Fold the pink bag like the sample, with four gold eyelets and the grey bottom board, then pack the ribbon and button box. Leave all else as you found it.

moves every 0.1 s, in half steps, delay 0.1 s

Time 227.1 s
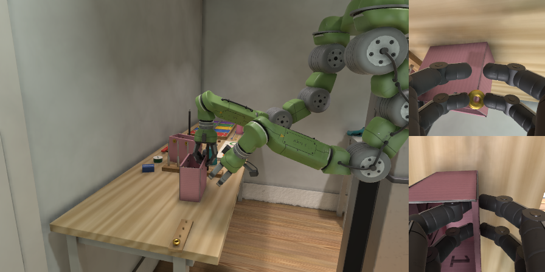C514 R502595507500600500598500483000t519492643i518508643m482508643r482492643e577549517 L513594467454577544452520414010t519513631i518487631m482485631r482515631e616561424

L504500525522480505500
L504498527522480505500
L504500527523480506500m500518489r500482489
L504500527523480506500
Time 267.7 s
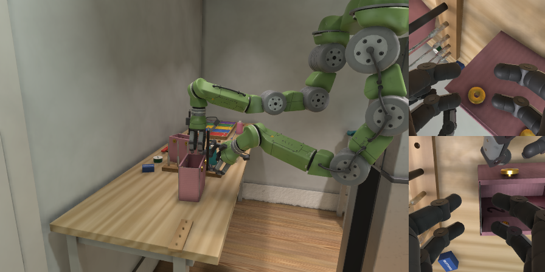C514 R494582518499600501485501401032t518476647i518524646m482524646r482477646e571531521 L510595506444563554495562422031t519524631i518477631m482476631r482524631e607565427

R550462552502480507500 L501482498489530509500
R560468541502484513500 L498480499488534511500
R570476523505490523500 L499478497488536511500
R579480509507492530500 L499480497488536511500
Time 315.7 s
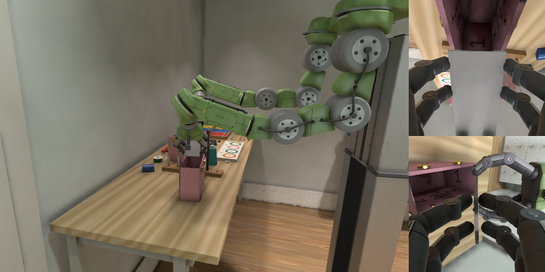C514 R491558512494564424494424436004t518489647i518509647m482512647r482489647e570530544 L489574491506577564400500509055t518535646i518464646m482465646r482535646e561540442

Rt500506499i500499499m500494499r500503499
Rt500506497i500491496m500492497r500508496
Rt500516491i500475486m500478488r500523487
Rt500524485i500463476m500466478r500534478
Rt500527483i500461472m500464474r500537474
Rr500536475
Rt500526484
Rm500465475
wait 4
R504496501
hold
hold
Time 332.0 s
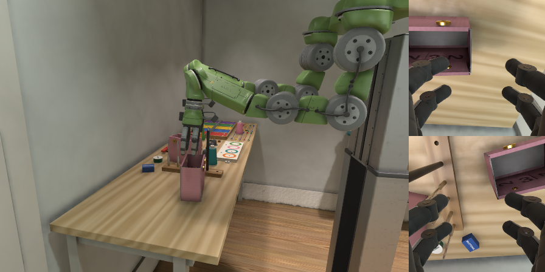C514 R489565526500600500469500405062t518461647i518539647m482539646r482461647e565520531 L487572477493599492496492400061t518539646i518461646m482462646r482539646e562527454

L490500518509464492500
L490500518508464494500
L493500515508472496500
L498498506505486497500
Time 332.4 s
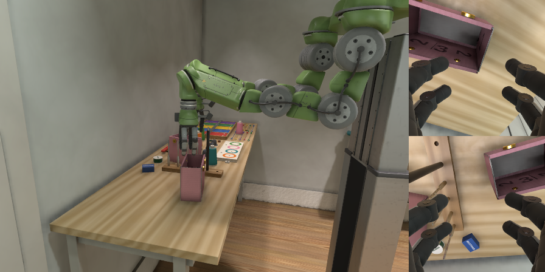C514 R489565526500600500469500405062t518461647i518539647m482539646r482461647e565520531 L485572481499600498522498402061t518539646i518461646m482462646r482539646e556522455

hold
hold
L504498499499500502500
hold
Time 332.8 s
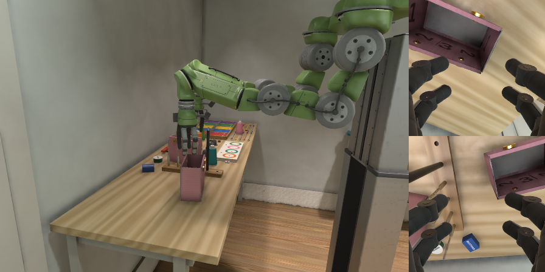C514 R489565526500600500469500405062t518461647i518539647m482539646r482461647e565520531 L484572482501600500528500404061t518539646i518461646m482462646r482539646e555521455

L502498501
B502498499
B508493497
B518486494
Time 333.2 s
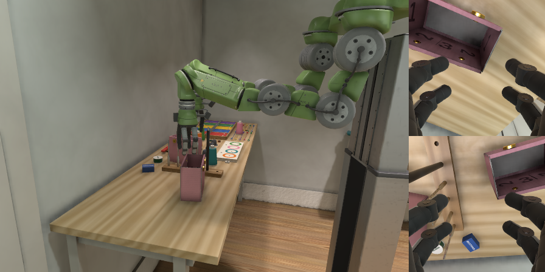C514 R489565526500600500469500405062t518461647i518539647m482539646r482461647e564520531 L484572483500600500528500404061t518539646i518461646m482462646r482539646e555521456

B528479491
B536473488
B542468486
B546465484
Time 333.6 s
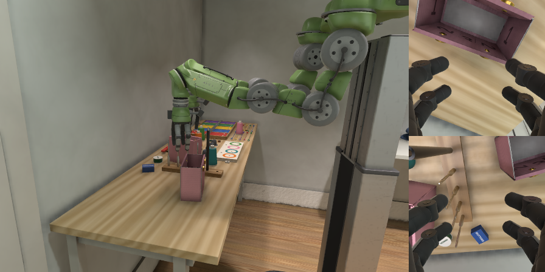C514 R482565539500600501467500406062t518461647i518539647m482539646r482461647e556520542 L475571495500600500526500403061t518539646i518461646m482462646r482539646e545521467

B548463484
B548463484
B547464484
B543467485
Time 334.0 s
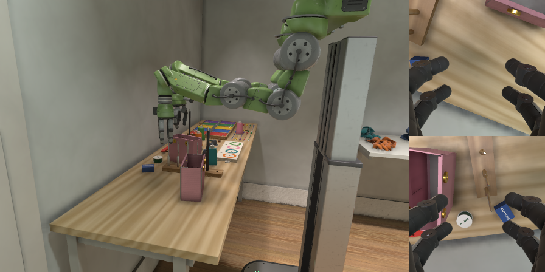C514 R466565565500600500462500407062t518461647i518539647m482539646r482461647e542520564 L457572521500600500521499402061t518539646i518461646m482462646r482539646e527521489

B538471487
B532476489
B524482492
B514489495
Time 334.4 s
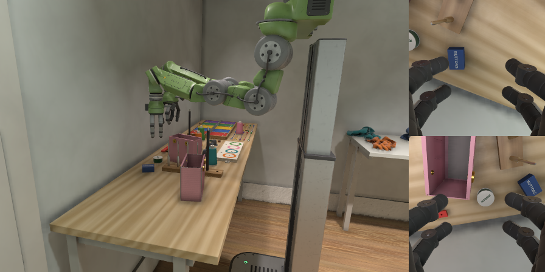C514 R454566587500600500459500409062t518461647i518539647m482539646r482461647e530520582 L444572544500600499517499402061t518539646i518461646m482462646r482539646e513521508

hold
hold
hold
hold
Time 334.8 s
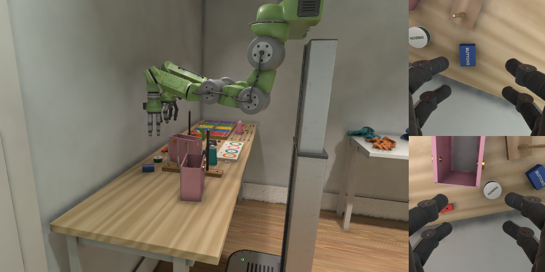C514 R452565591500600500458500409062t518461647i518539647m482539646r482461647e528520586 L442572548500600499516499401061t518539646i518461646m482462646r482539646e510521512

hold
hold
hold
hold
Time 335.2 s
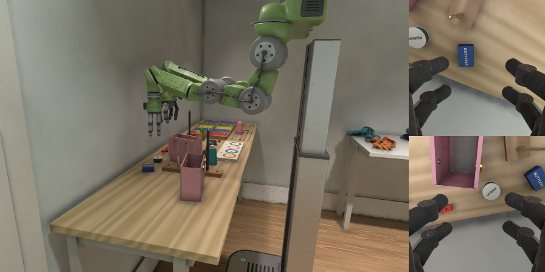C514 R452565590500600500458500409062t518461647i518539647m482539646r482461647e528520586 L442572548500600500516500401061t518539646i518461646m482462646r482539646e510521512

hold
hold
R484508491 L491512501
R463524486 L476528509500498500500
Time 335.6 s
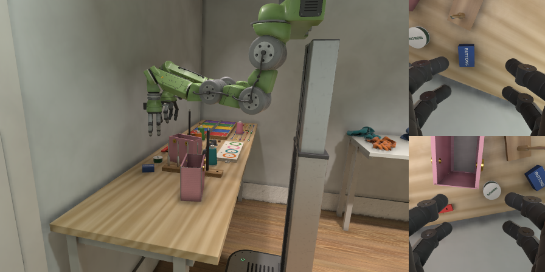C514 R453565591500600500458500409062t518461647i518539647m482539646r482461647e528520586 L442572548500600500516500401061t518539646i518461646m482462646r482539646e510521512

R444538479 L464542513500496500500
R437548475500498500500 L461548515
R452560480 L468554513502496501500
R477570488 L476558509
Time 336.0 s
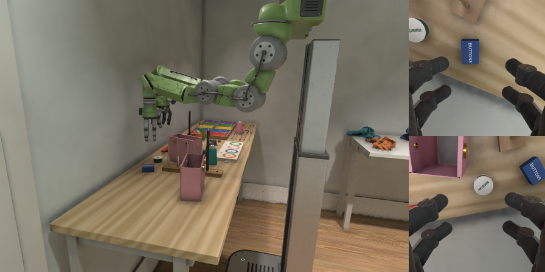C514 R442573587501600500458500409062t518461647i518539647m482539646r482461647e518520585 L435580550501600499518499402061t518539646i518461646m482462646r482539646e504523515

R496576494 L485562506501498503500
R503578497 L494564504
R504582499 L499568502
R502582501 L502568501
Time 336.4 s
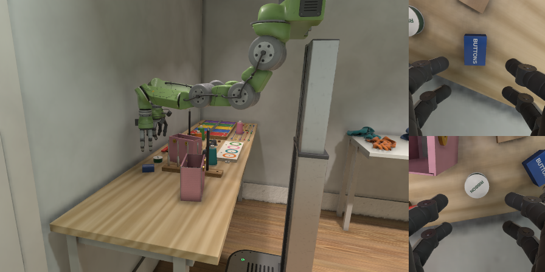C514 R438589585501600500458501409062t518461647i518539647m482539646r482461647e516526584 L431593552501600500520500402061t518539646i518461646m482462646r482539646e500526517

R502580501 L503566499
R502578501 L503560499
R503570499 L503552499
R504560499 L503544499
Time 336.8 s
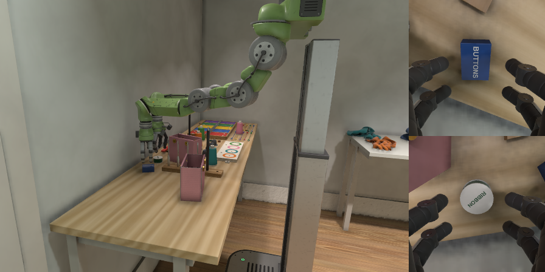C514 R438606585501600500459500409062t518461647i518539647m482539646r482461647e515531584 L431608552501600500520500402061t518539646i518461646m482462646r482539646e499530517

R504544499 L503534499
R504532499 L504526499
R503516499 L504514499
hold
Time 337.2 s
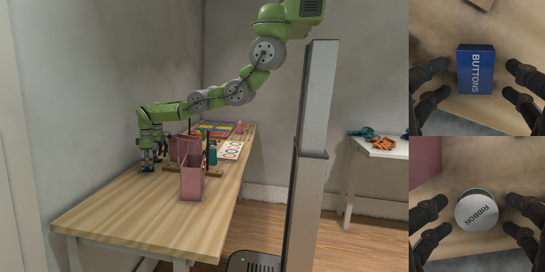C514 R438617585501600500459500409062t518461647i518539647m482539646r482461647e513532584 L431616552500600500520500402061t518539646i518461646m482462646r482539646e497532518

hold
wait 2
Rt500503500i500497500m500497500r500503500 Lt500497500i500503500m500503500r500497500
Rt500509500i500492500m500492500r500508500 Lt500492500i500508500m500508500r500492500
Rt500512500i500488500m500488500r500512500 Lt500488500i500512500m500512500r500488500
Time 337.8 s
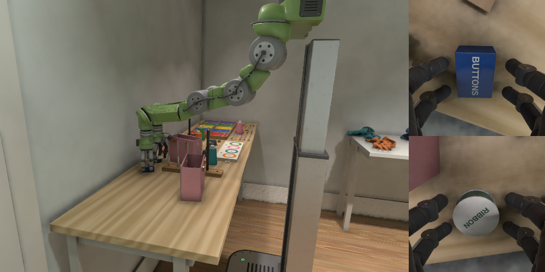C514 R438618585500600500459500409061t518462647i518538647m482539647r482462647e512532584 L431617552500600500520500402061t518538646i518462646m482462646r482539646e498532518

Rt500512500i500488500m500488500r500512500 Lt500488500i500512500m500512500r500488500
Rt500512500i500487500m500488500r500512500 Lt500490500i500511500m500511500r500489500
Rt500503499i500496499m500497499r500503499 Lt500498499i500504499m500504499r500496499
Rt500505498i500491497m500491498r500508498 Lt500493497i500512496m500511496r500490497
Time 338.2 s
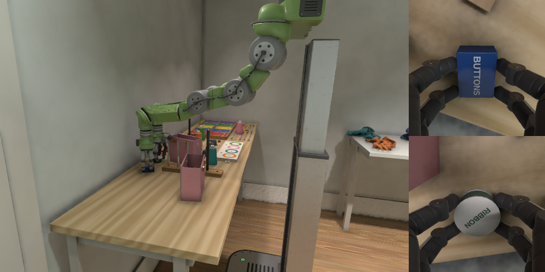C514 R438618585500600500459500409034t518476647i518526647m482526647r482474647e512532584 L431617552500600500520500402039t518527647i518472647m482473647r482527647e498532518

Rt500510496i500484494m500484495r500515495 Lt500488495i500519493m500519493r500483494
Rt500514495i500481493m500480493r500519493 Lt500487496r500482494
Ri500483494 Lm500517495
Rt500512496 Li500517495
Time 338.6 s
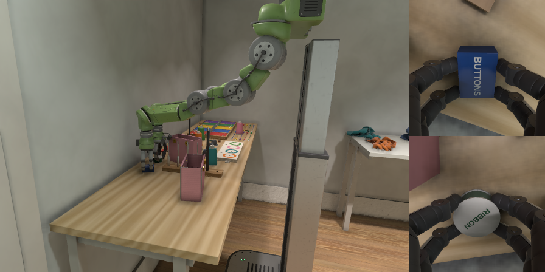C514 R438618585500600500459500409030t519477646i518523646m482524646r482476646e512532584 L431617552500600500520500402036t518526646i518474646m482474646r482527646e498532518

Rr500518494 Lr500483495
hold
R504494499 L503494499
R504480501 L502476501
R504460501499500502500 L502452501
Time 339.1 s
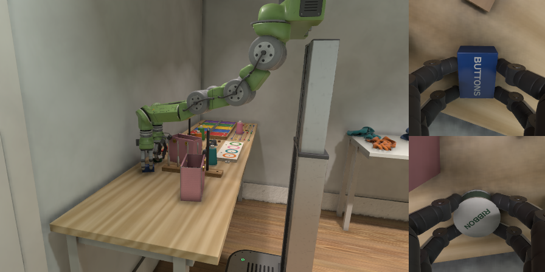C514 R438617585500600500459500409029t519478646i518523646m482524646r482476646e513532584 L431616552500600500520500402036t518526646i518474646m482474646r482526646e498532518

R506438502 L504424501
R506424500 L504402501
R504414499 L504392499
R504412499e498482499 L503392499
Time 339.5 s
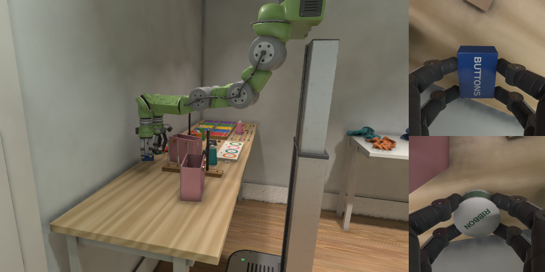C514 R438604585499600500459500409029t519478646i518523646m482524646r482476646e516532584 L431599552499600500520501402036t518526646i518474646m482474646r482526646e500529517

R503410499e495490503 L501390498e492458504
R502410501 L503392497
R504414499 L508404488498502499500
R508416494503498499500 L517418474498508499500
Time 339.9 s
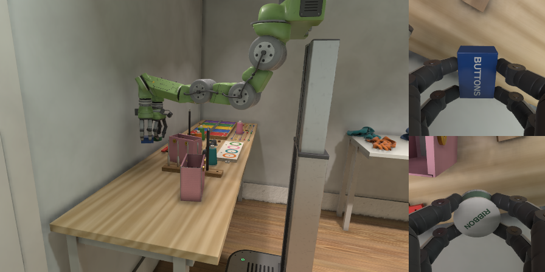C514 R438585585499600500459499409029t519478646i518523646m482524646r482476646e517529584 L431577552499600500520501402036t518526646i518474646m482474646r482526646e500521516

R514424484505496497500 L532448447499516497500
R521436473508492496500 L546474425501522498500
R534458461515488494500 L554492408501528498500
R544474445519484494500 L555496402499530497500
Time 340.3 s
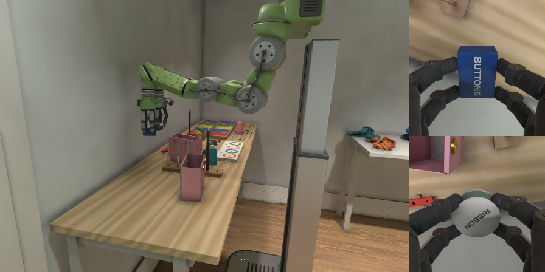C514 R442571582500600504463504407029t519478646i518523646m482524646r482476646e517522582 L438568540499600501507501400036t518526646i518474646m482474646r482526646e506519510

R548486438521482492500 L555500404499530497500
R550494437521480492500 L554500408498528499500
R545498446519482494500e523488461 L546500425498524499500e541530465
R535498459515488494500 L536500442499518497500e527528477
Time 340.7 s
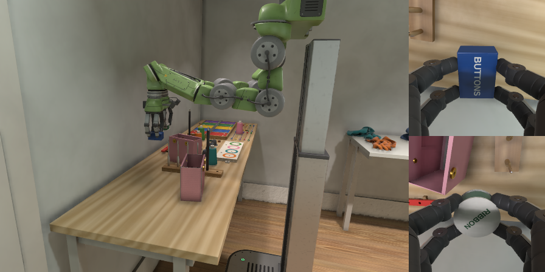C514 R451568569503598520476520405029t519478646i518523646m482524646r482476646e523522573 L448567520499600500487500401036t518526646i518474646m482474646r482526646e519524500

R520498479508494496500 L521502469499510497500e508514488
Le499502496
hold
hold
